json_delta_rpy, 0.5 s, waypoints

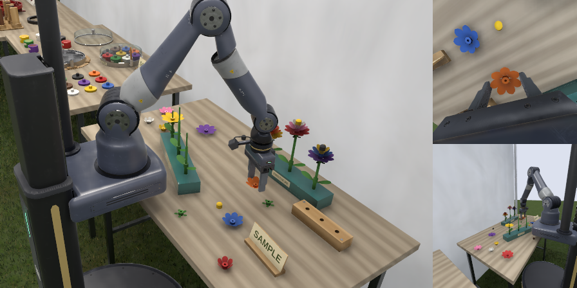R 414 -207 91, 1 -1 -100, 22 98 0, 63. Base. Camera -359 -1013 876, 52 69 -51, 82 -57 6

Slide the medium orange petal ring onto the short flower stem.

{"arm": {"position": {"x": -9.0, "y": 184.2, "z": 45.5}, "rotation": {"roll": 0.5, "pitch": 0.2, "yaw": 15.7}, "grip": 0.55}}
